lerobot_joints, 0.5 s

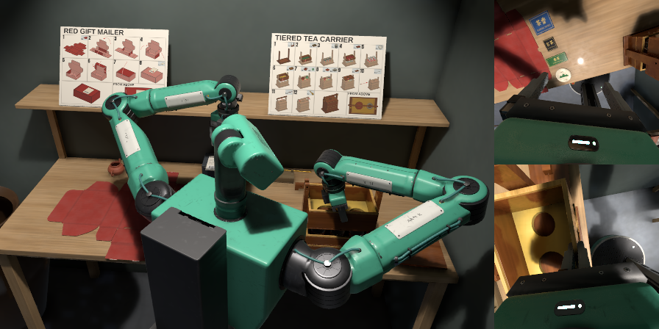R joints 108 35 -99 125 -88 100 -30, 464 -159 987, 16 -30 -94, -88 -47 0, 7. L joints 121 57 -89 121 -61 104 -112, 423 253 1137, 0 0 -100, 0 -100 0, 110. Torso joints 566. Base. Camera -591 -434 1868, 72 43 -55, 52 -85 1
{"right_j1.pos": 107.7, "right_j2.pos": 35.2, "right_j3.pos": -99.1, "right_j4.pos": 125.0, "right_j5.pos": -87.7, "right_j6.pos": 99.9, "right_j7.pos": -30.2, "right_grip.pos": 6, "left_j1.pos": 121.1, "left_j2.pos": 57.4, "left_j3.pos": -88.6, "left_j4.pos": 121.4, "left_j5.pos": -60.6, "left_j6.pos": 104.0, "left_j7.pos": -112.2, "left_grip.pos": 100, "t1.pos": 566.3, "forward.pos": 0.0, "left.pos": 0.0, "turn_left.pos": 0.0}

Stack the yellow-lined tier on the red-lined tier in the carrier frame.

{"right_j1.pos": 106.2, "right_j2.pos": 35.3, "right_j3.pos": -100.4, "right_j4.pos": 126.0, "right_j5.pos": -90.0, "right_j6.pos": 98.5, "right_j7.pos": -29.0, "right_grip.pos": 0, "left_j1.pos": 121.2, "left_j2.pos": 57.4, "left_j3.pos": -88.6, "left_j4.pos": 121.4, "left_j5.pos": -60.6, "left_j6.pos": 104.0, "left_j7.pos": -112.2, "left_grip.pos": 100, "t1.pos": 566.3, "forward.pos": -0.2, "left.pos": 0.1, "turn_left.pos": 0.0}
